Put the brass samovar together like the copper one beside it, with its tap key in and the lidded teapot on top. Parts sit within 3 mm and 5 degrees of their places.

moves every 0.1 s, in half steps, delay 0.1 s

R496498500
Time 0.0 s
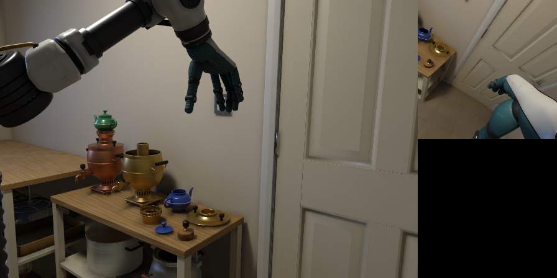C508 R500508418500600500563500577096t515488623i521606624m504606625r487607622l472604602e419499380

R496492500
R496480500e506498510
R495462502e510486516
R496444500e515478528
R495438502e524484546
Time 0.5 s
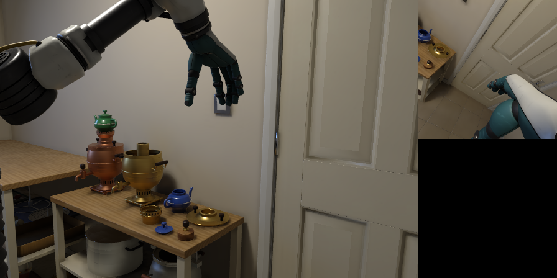C508 R500503418500600500563500577096t515488623i521606624m504606625r487607622l472604602e420498381

R496440503e524480546
R498448504e513468529
R498452504e505458513
R497452501e502454505
R496458503e496450491
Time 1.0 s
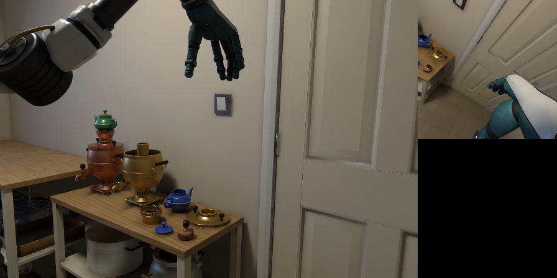C508 R500489418500600500563500577096t515488623i521606624m504606625r487607622l472604602e424491389

R497472501e488456479
Re493476483
hold
hold
R495498502
